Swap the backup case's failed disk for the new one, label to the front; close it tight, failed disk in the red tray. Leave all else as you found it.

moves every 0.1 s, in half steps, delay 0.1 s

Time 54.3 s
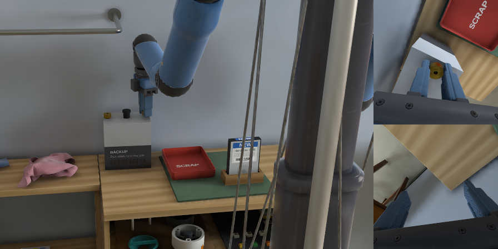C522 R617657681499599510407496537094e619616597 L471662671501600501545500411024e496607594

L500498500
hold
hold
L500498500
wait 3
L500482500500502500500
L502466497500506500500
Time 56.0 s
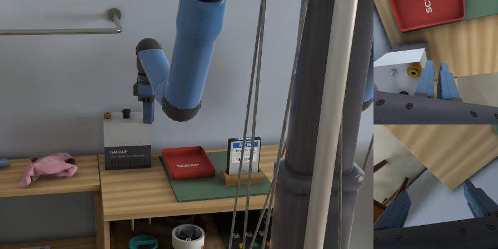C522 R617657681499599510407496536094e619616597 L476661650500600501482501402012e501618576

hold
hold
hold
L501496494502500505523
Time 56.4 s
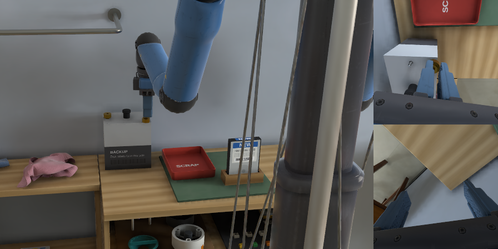C522 R617657682500599510407496537094e619616597 L474658659500600501501501400012e499614583

L502498497502502513500
L502500501501504523500
L503498504501504531500
L504496505503506536500
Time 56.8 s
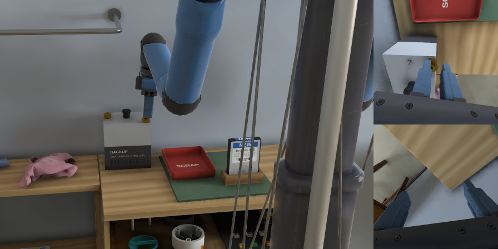C522 R617657681500599511407496536094e619616597 L474657658490599502499502400026e502615582

L503496502502506538500
L504494500502504538500
L504494500503504536500
L504496500501506535500
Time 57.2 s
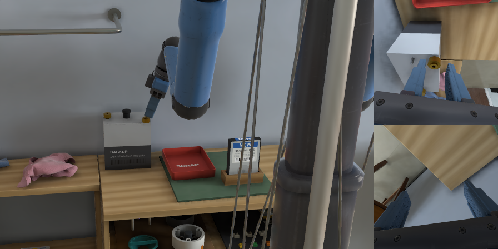C522 R617657681499599510407496537094e619616597 L475656659463593504495502400035e508617579

L503496502499506534500
L503496502500504525500
L503496502500502516500
L502496501500500509500
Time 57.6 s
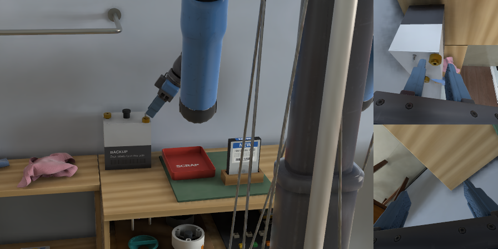C522 R617657681499599510407496537094e619616597 L476656659442581506491501400035e512618576

hold
hold
hold
hold
hold
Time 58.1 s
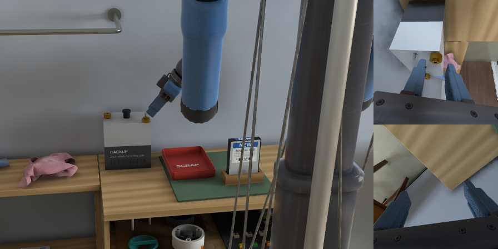C522 R617657681499599510407496537094e619616597 L476655659439579506491500400035e513618577

L499502497
hold
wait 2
L496506500
L490514501
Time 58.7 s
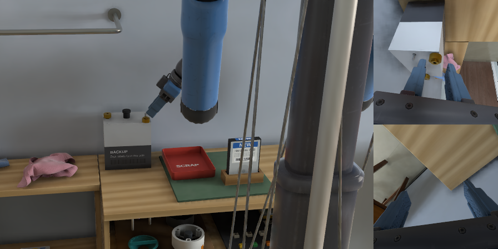C522 R617657681499599510407496537094e619616597 L476656659439579506491500400035e512618576

L486518501
L483520502
L486520501
L487514502
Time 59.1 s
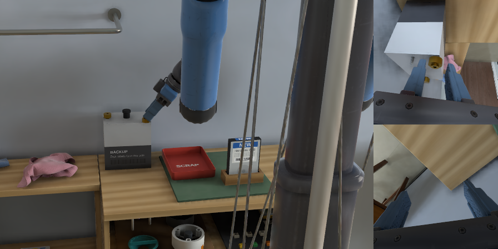C522 R617657681499599510407496537094e619616597 L473659659439579506491500400035e512618576

L493508501
hold
hold
L500500500500498500477
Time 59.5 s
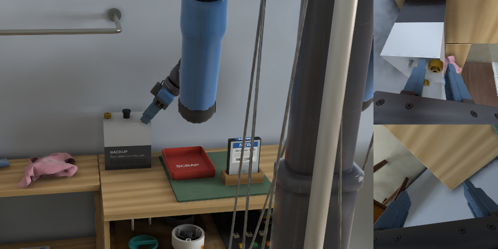C522 R617657681499599510407496537094e619616597 L471662660439579506491500400035e511618576

hold
L500500500
hold
hold
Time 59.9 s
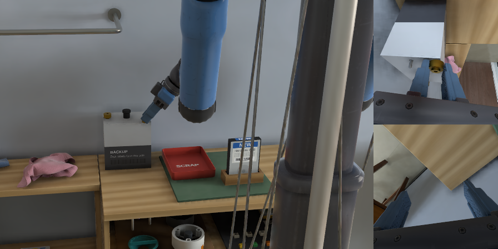C522 R617657681499599510407496537094e619616597 L471662660439579505492500400024e511618577

hold
L501498498
L501484498
L500466500501500498500
L502456501501500489500
L504458497502498480500
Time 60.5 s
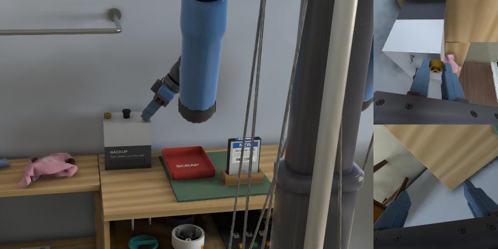C522 R617657681499599510407496537094e619616597 L472658660439579506492501400024e511618577

L506472490505498471500
L507490479504496463500
L511516465504496461500
L512540454505496459500
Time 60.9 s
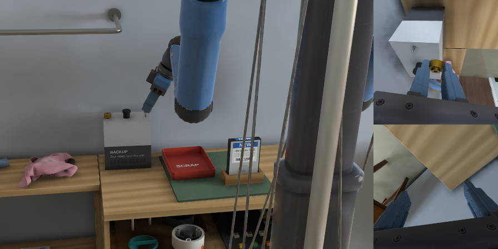C522 R617657681499599510407496537094e619616597 L473652657457590507494505400024e508618576

L510550449505496459500
L510550449504496461500
L512550450502494460500
L512548450502494460500
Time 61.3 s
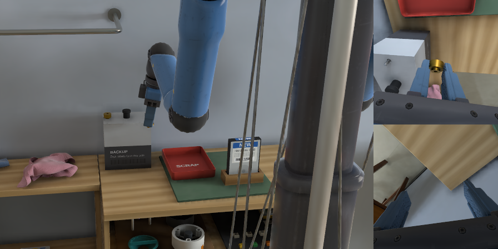C522 R617657681499599510407496536094e619616597 L475662647487599510499510400024e506622566

L511548451502496460500
L512548450502496460500
L512546450502496460500
L510546449499496461500
